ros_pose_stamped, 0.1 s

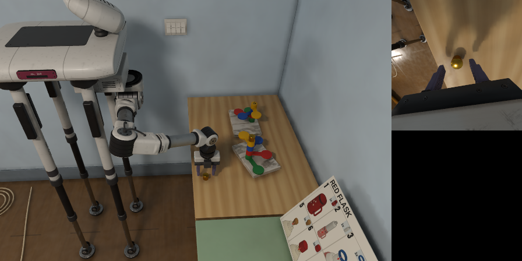R 572 -225 43, -2 -1 -100, 100 0 -2, 58. Base. Camera 466 -1173 1124, 5 75 -65, 100 -6 0
pose: {position: {x: 0.5725, y: -0.2255, z: 0.0427}, orientation: {x: -0.706, y: -0.709, z: 0.010, w: 0.004}}
gripper: {position: 0.0581}
base: {forward: 0.0000, left: 0.0000, turn_left: 0.000}

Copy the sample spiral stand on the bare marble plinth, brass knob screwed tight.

pose: {position: {x: 0.5725, y: -0.2255, z: 0.0237}, orientation: {x: -0.706, y: -0.708, z: 0.009, w: 0.003}}
base: {forward: -0.0002, left: -0.0001, turn_left: 0.000}
